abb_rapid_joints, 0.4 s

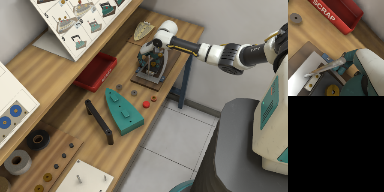R joints 18 32 67 34 -62 -8, 471 -489 57, -18 1 -98, 98 -8 -18, 57, tips 16 10 125, 24 83 125, 7 82 125, -10 41 66, -21 39 59. Torso joints 457. Base. Camera 246 435 1035, 16 -59 -79, -96 -28 1
MoveAbsJ [17.6,32.1,67.1,33.9,-61.5,-8.1], vmax, fine, tool0;
g_MoveTo 57.1;
Set_thumb [16.3,10.1,124.7];
Set_index [23.6,82.5,125.1];
Set_middle [6.5,81.8,125.2];
Set_ring [-9.6,40.6,65.5];
Set_little [-21.1,39.0,59.4];
Set_torso [457.2];
Set_base [0.0,0.0,0.0];

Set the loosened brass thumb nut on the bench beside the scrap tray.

MoveAbsJ [7.1,36.2,78.0,37.8,-50.6,-3.5], vmax, fine, tool0;
g_MoveTo 56.0;
Set_thumb [15.6,10.4,124.7];
Set_index [23.6,83.2,125.1];
Set_ring [-9.6,40.6,64.8];
Set_little [-20.5,38.2,58.7];
Set_base [0.2,-0.2,0.0];
